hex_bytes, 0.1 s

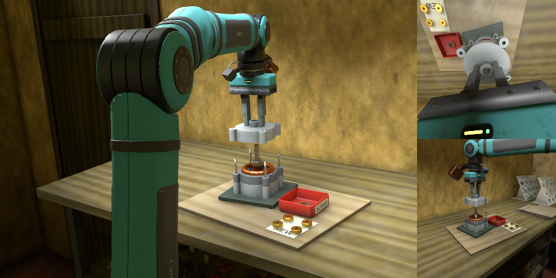R 96 298 1236, 0 100 0, -85 0 52, 29. Camera 509, -2 26 96, 100 7 0

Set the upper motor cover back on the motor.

7F880580D800800800FF8
